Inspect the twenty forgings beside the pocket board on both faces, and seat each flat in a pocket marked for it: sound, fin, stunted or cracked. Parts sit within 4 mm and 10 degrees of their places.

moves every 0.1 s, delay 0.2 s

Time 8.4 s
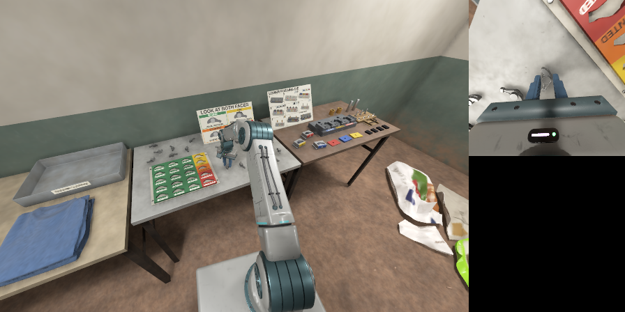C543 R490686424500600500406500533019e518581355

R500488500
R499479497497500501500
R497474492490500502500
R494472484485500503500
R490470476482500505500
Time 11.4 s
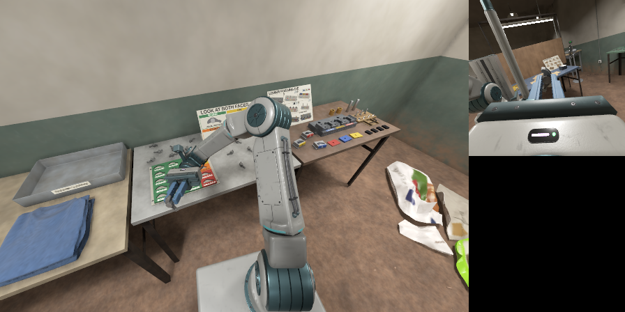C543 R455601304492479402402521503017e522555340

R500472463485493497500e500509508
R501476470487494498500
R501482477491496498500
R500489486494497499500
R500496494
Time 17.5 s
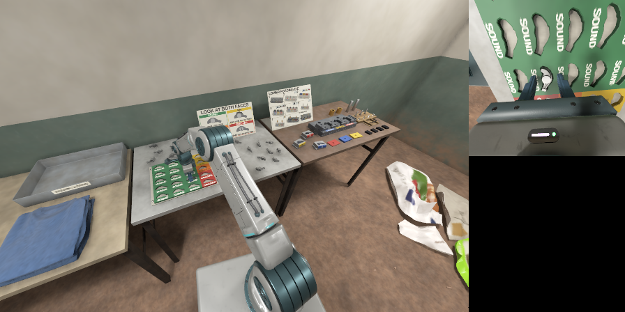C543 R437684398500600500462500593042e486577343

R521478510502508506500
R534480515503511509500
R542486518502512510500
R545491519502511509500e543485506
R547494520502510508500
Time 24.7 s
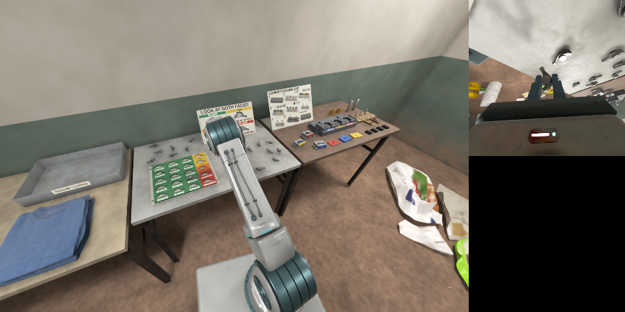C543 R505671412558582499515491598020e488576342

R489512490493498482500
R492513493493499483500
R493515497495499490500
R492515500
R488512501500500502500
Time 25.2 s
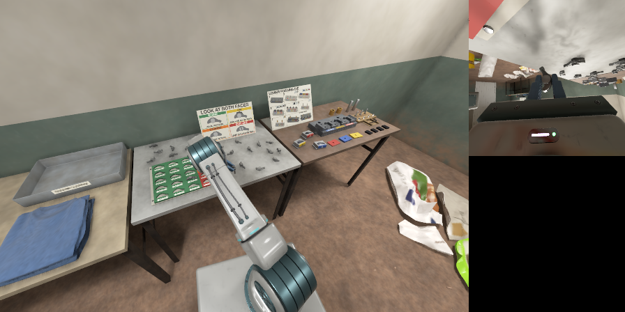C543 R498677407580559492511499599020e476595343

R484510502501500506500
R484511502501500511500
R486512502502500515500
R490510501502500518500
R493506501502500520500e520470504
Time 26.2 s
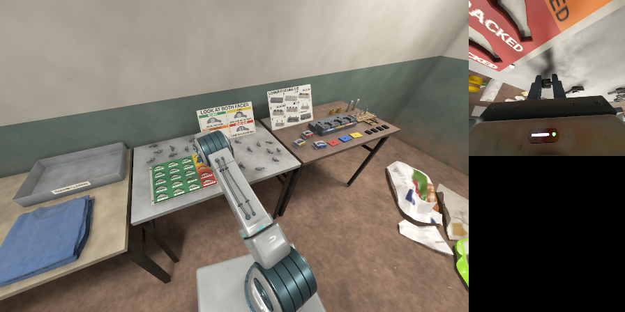C543 R488686408547588496510499599020e488581345

R500500500
hold
hold
hold
hold
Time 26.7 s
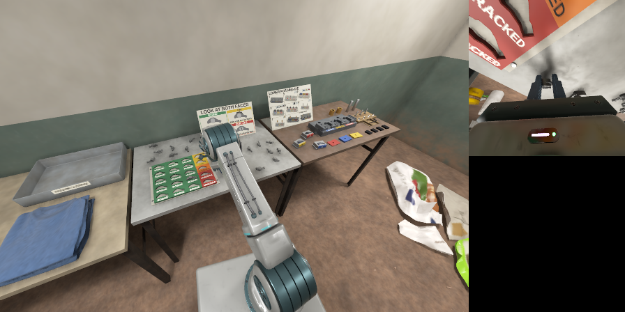C543 R487686408537593496511499599020e491578346

R502500500500500506522
R503500500501499511500
R505499500502500514500
R503500500502500515500
R503500500501500515500
R502500500501500514500
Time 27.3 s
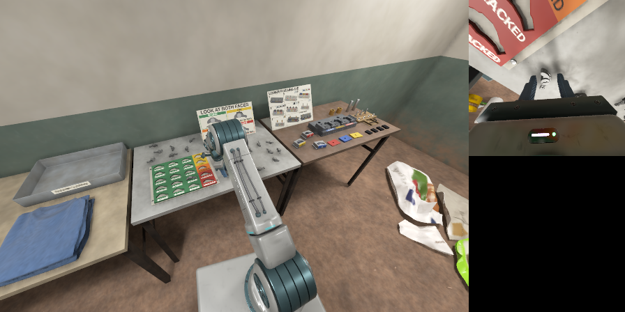C543 R489686408522598498511499599042e501572346

R501500500501500512500
R500500500501500509500
R500499500501500505500
hold
hold
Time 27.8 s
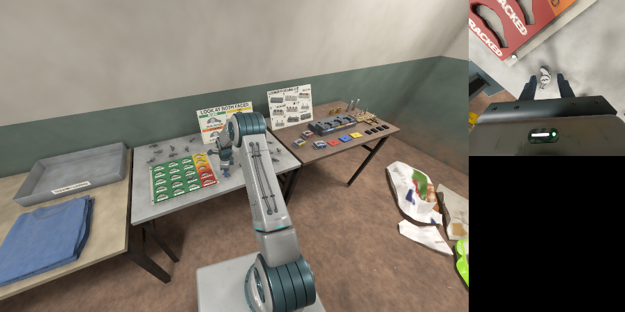C543 R489686408501600500511499599042e512568347

hold
R500500500500500500460
R500500500500500500460
R500500500500500500467
hold
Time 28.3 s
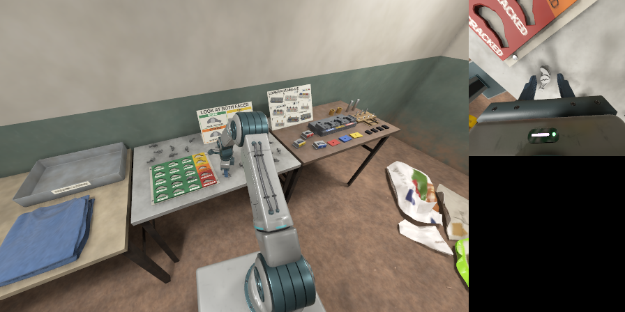C543 R489686408500600501510499599020e512568347

R500499500
R500493499
R499486499500499500500
R494480497500494500500
R488478494500489500500
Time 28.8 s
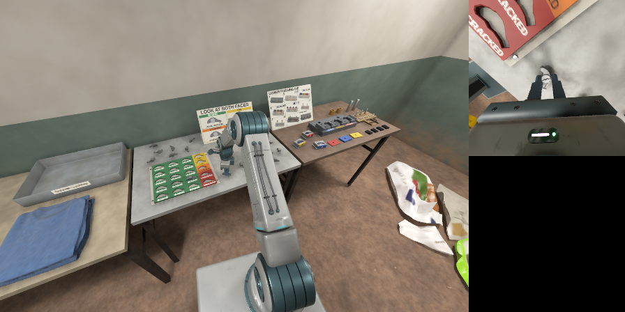C543 R489684408500600501510499599019e512566346

R478482488500485500500
R470487484500483500500e494491492
R466492482500482500500
R466495483499482500500
R466499482499483500500
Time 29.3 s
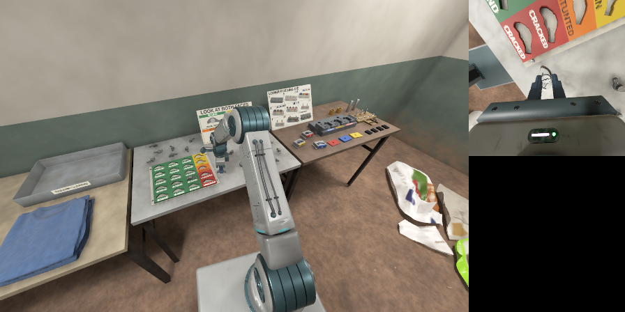C543 R478675402500600501486499599019e509560341

R469504483500483500500
R477509488500485501500
R487512493500489501500
R495512497500494500500
R499509499
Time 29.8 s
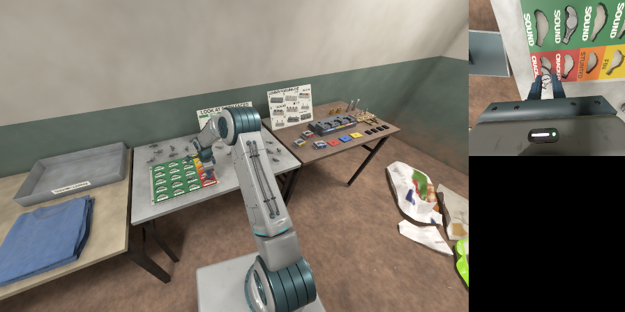C543 R463677394500600501457499590019e503562341

R500505500
hold
hold
R501504501500505500500
R501509501500508500500
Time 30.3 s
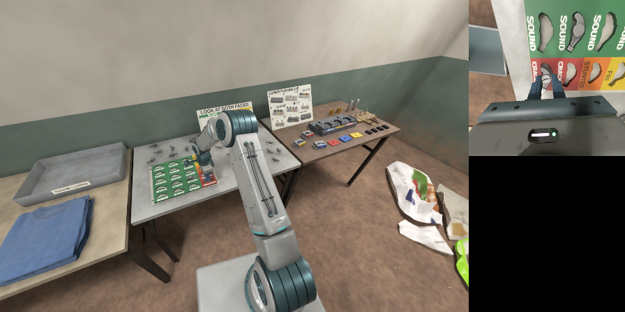C543 R462681394500600501454499589019e502564342

R501510501500506500500
R500506500
R500503500
hold
hold
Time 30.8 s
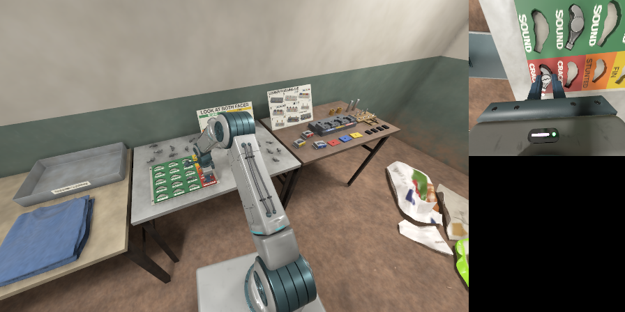C543 R462684394500600500461500592019e501566343

hold
R500500500500500500523
hold
hold
hold
R500495499
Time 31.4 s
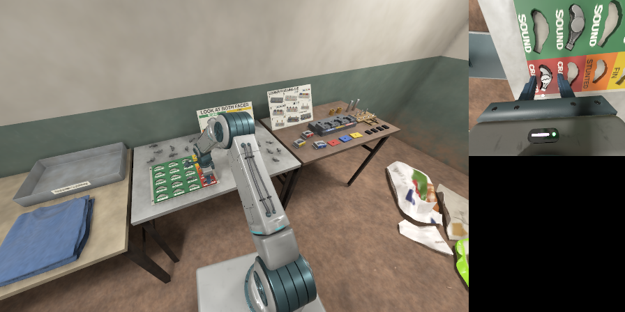C543 R462685394500600500461500592042e501566343

R500488500
R511482503501502499500
R529478508501505495500
R544479513501506493500e514487496
R550486515501506493500e517491499
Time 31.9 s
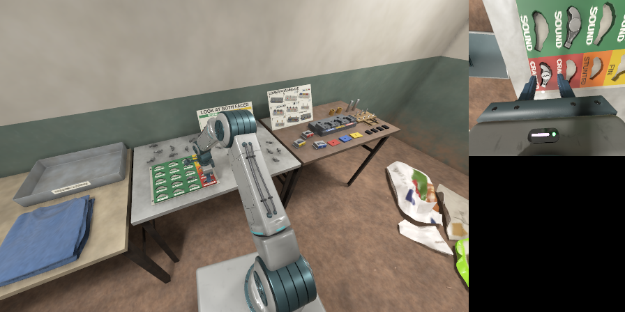C543 R466679395502600501463499593042e503561340

R553492516501507493500e516495501
R554494516501507494500
R553496516501506494500
R554498516501505494500
R553499516501505494500
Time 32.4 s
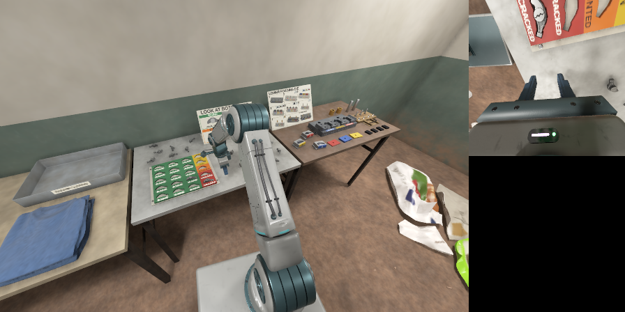C543 R494673404514599502475501597042e512558340

R553500515501506494500
R554502515502506493500
R553504516502506493500e514509509
R549506514502506494500
R543508512502505495500
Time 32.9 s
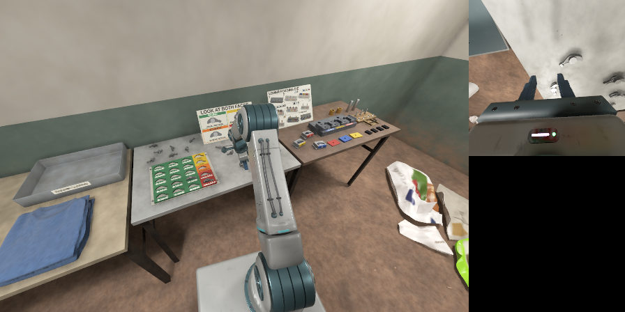C543 R523673412526597503485501599042e519561344

R531510509501504495500
R519511505501504496500
R510509502501502497500
hold
hold
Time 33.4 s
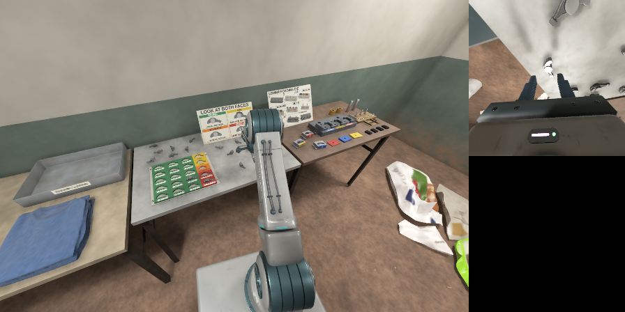C543 R540678417534594502494500600042e522567348

R500500500
hold
hold
R498506500501503492500
R497512501501505484500
R496515501501504481500
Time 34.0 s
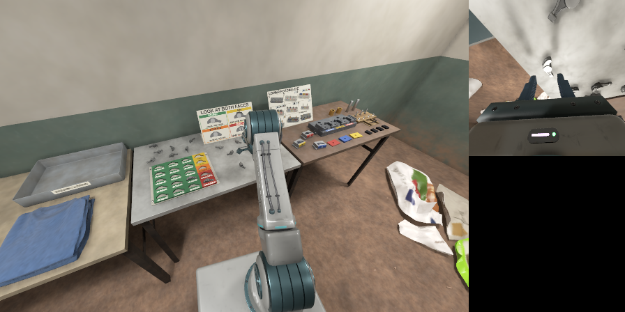C543 R540679418539592502496499600042e518569349

R499514500501502481500
R501512500500501484500
R500509500499500489500
R500504500500500494500
hold
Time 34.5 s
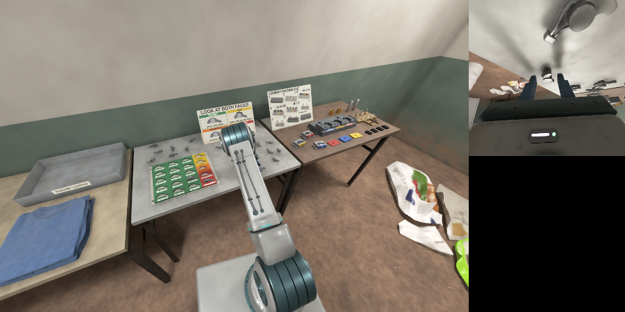C543 R540687418564577500500500600042e501583352

hold
hold
R500500500499500500476
hold
R500501499500500500500
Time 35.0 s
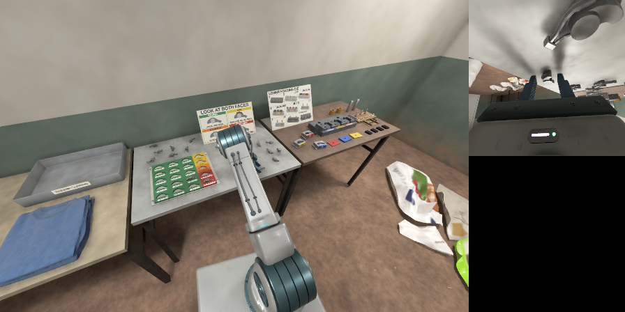C543 R540687418566575501500499600028e500584352

hold
R500496499
R500488500
R500482500498497500500e505487496
R500483500493492499500e506489497
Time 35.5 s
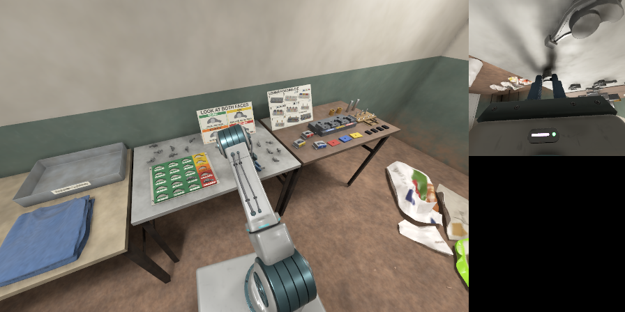C543 R540685417566575501500500600020e500582351

R499487500490488498500e504492498
R498490501489486497500
R497491499488486497500
R495493499487486497500
R494493499487486497500
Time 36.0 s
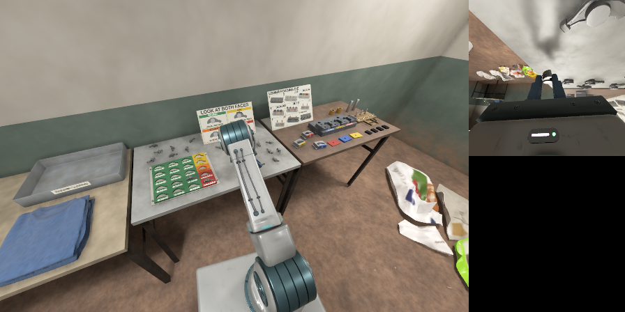C543 R539677417568573502479517596020e502578350

R493494499487486497500
R493494499487487497500
R492495498487487497500
R492495498487486496500
R492495498486487496500
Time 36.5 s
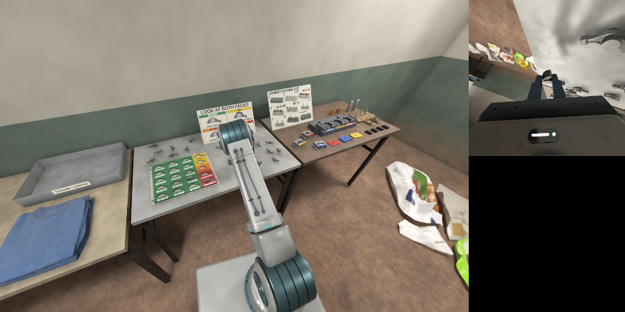C543 R535674417572569503457541580020e501577349

R490496499486487497500
R490497498486487497500
R490496498487487497500
R490497498486487497500
R490498498486488496500
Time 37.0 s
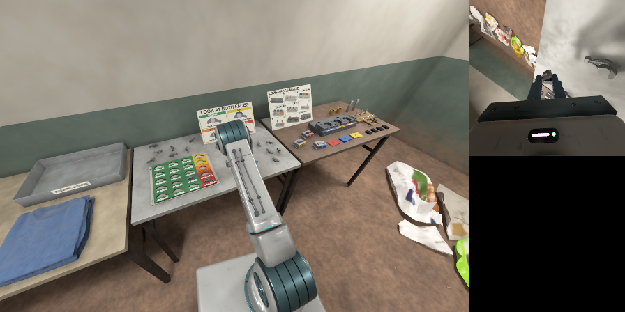C543 R530672416576565504443562554020e499577348

R490498498486488496500
R490497498486488497500
R490497498486488497500
R489498498486488497500
R489499498485488496500
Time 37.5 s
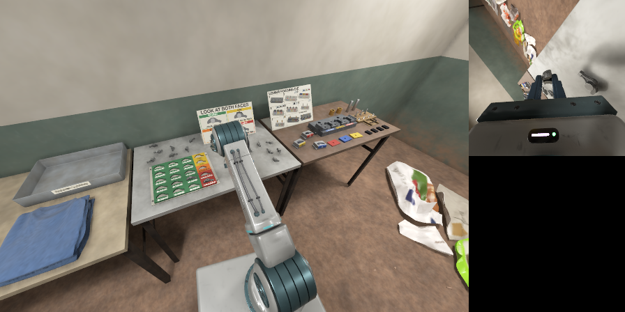C543 R524671415579561505439576521020e497577348

R489499498485488496500
R490499498485488496500
R490499498485488497500
R489500497485489497500
R489500497485489496500e499504501
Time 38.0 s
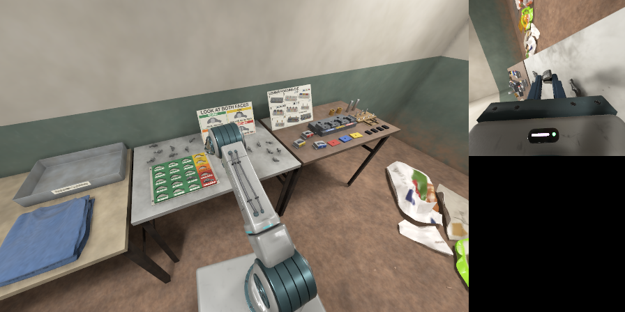C543 R519670413582558506444581485020e494579348

R489500498485489496500
R492499499489491497500
R496500499495496499500
hold
R501500500
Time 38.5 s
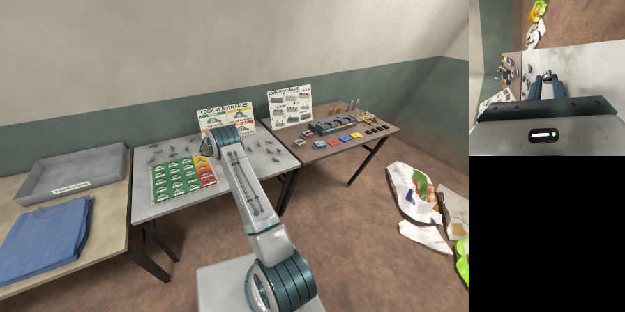C543 R514670412583555508453578459020e493581348

hold
hold
R496500499493495498500
R491500498487491497500
R488501498485489496500
R489501498484489496500
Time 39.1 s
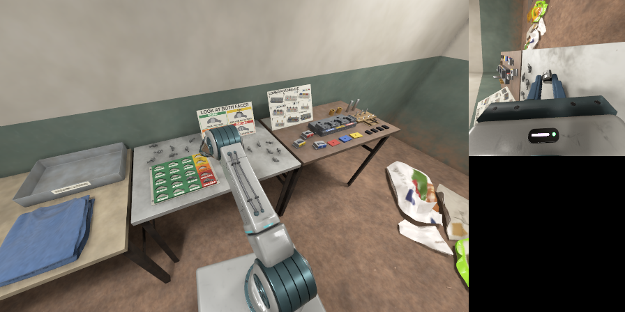C543 R513670412584554508456576451020e492581348

R490501497484490496500
R491501497484490496500
R491502498484490496500
R491503498484490496500
R491503498484490496500
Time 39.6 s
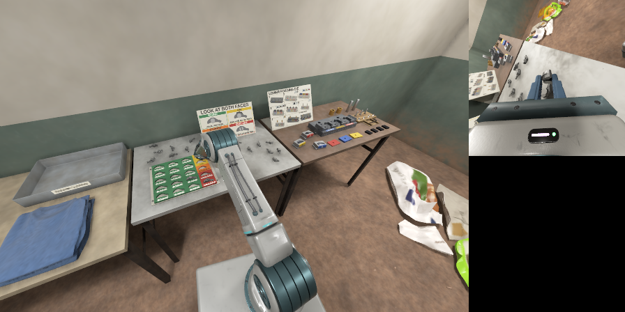C543 R507671411586550509474559424020e490585348

R491503498485490496500
R492504498484491496500
R493505498484491496500
R494505499484491496500
R495505499484491496500
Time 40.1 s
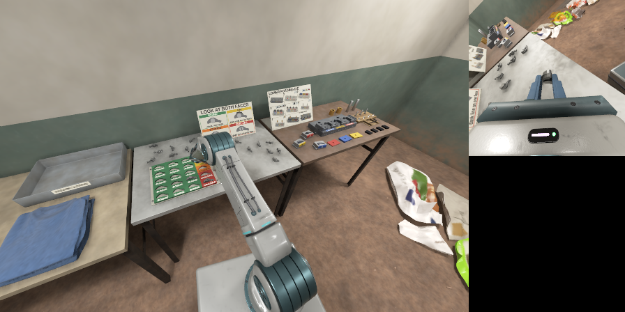C543 R502673410588546510493534406020e487589348

R497507499484491495500
R498507499484491495500
R496509500488494497500
R494512500493497499500
R491513499497498501500
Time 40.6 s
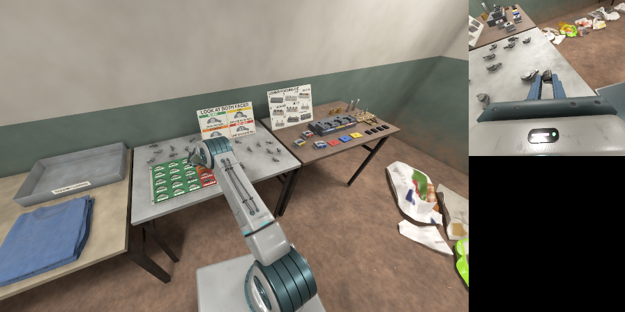C543 R500677409590542512511505401020e486594349

R487511498499499504500
R484511497499500508500e504501502
R484512497498500513500
R488511499498500517500
R491509499498500519500
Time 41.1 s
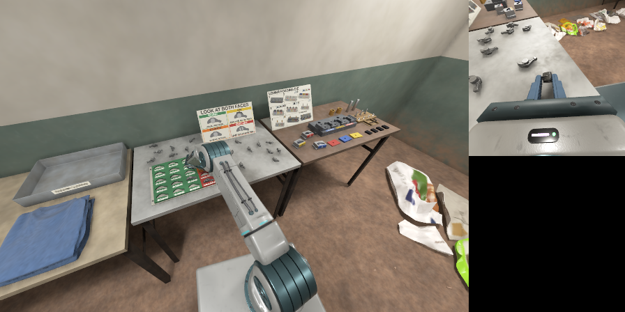C543 R493683408586550512513500401020e486596350

R494506499498500519500
R495503499497500520500
R496502499497500520500
R498501499498500519500
R498501499498501517500
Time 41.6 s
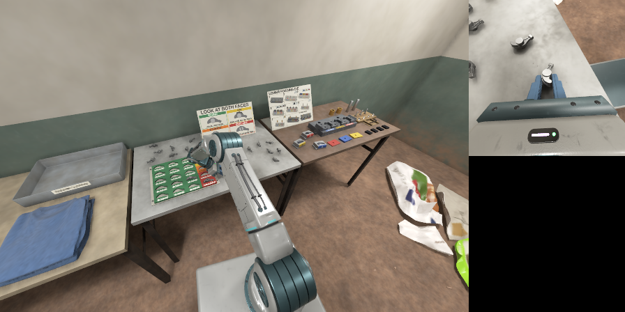C543 R489687408563577509513501401020e498585352

R499500500498501514500
R500501500498500509500
R500500500
hold
hold
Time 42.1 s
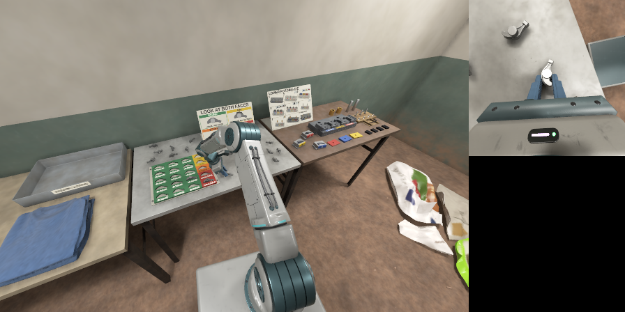C543 R489687408543590506513500401020e508579352

R502500500499500506522
R503500501499500513500
R504500501498500516500
R502500500498500517500
R501499500498501517500
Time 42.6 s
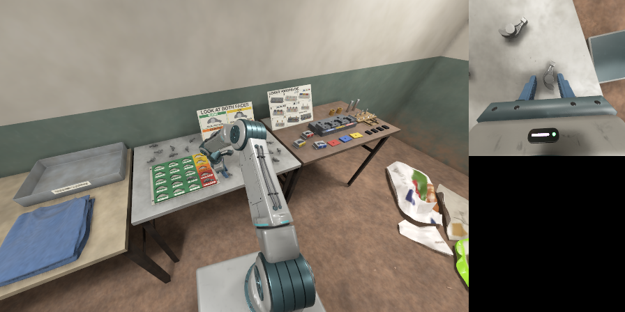C543 R489687408532595505513501401042e517577353

R501499500498501517500
R500499500498500515500
R500499500499500512500
hold
R500500500499500502500
